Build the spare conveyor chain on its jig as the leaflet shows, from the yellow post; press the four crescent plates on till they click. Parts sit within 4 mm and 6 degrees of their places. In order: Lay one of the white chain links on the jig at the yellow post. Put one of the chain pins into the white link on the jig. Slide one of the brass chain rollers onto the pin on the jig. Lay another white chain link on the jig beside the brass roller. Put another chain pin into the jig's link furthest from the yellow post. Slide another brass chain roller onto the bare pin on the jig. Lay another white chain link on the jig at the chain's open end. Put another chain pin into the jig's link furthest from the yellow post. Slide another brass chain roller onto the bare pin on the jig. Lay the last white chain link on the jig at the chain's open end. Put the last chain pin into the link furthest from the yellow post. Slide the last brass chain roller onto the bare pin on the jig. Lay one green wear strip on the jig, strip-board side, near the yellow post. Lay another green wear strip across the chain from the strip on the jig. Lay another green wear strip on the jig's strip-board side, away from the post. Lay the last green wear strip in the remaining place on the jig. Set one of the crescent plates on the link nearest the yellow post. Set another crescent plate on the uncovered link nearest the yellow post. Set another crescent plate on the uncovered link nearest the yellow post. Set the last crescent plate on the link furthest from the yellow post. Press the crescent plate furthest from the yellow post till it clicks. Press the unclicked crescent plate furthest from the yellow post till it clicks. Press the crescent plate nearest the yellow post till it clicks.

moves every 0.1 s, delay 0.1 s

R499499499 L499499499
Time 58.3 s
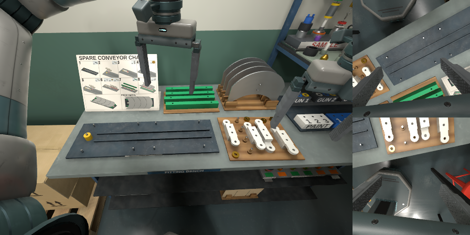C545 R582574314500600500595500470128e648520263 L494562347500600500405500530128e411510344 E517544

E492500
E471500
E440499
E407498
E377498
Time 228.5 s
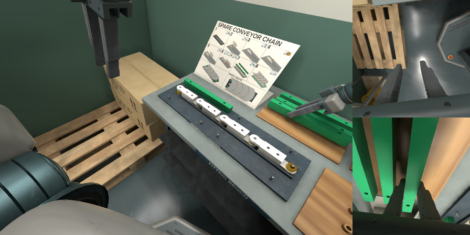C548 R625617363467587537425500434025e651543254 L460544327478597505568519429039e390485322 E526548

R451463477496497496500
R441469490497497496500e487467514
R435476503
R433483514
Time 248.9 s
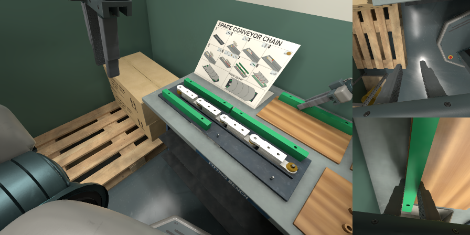C548 R647621380467586538424500435025e639551274 L460543327478598505568519429039e390485322 E526548

hold
R499492498
R497485496499500499500
R490474487496499499500
R481467477493498498500e507468487
R470462467492497496500e512458478
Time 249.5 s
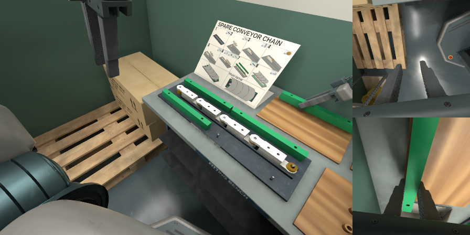C548 R646618379468587537424500435025e640548273 L460543327478597505568519429039e390485322 E526548

R461463460491496494500e512455472
R453467457493496493500e511455471
R449472456495496492500
R446478457498496492500
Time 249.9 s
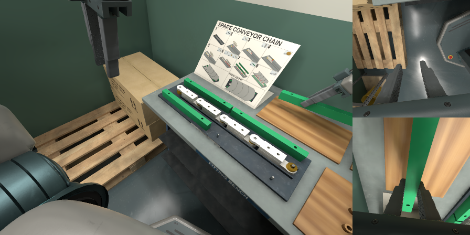C548 R634607367472592528426498433025e645533264 L460543327478597505568519429039e390485322 E526548

R444483459501497492500
R441487461503498493500
R439490463505499494500e499470481
R437491465506500495500e496471486
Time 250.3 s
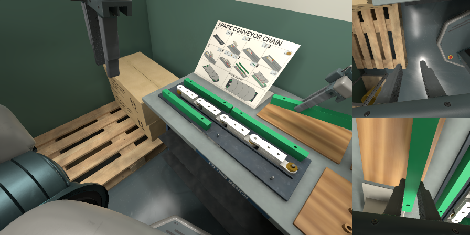C548 R616600354480594528428506430025e648520253 L460543327478598505568519429039e390485322 E526548

R436492468506500497500e493472492
R434493470507501499500e491476498
R433495473507501502500e489479503
R432499473506502504500
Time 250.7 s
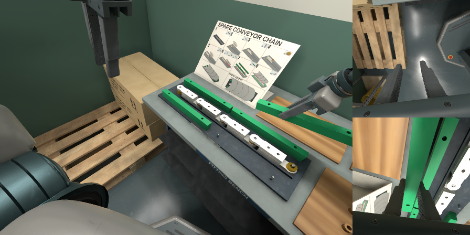C548 R595598343485592536428515432025e646511249 L461543328478597505568519429039e390485322 E526548

R431502474504502507500
R431507474502502509500
R433511475500502511500e489505525
R439515477498501511500e490510527
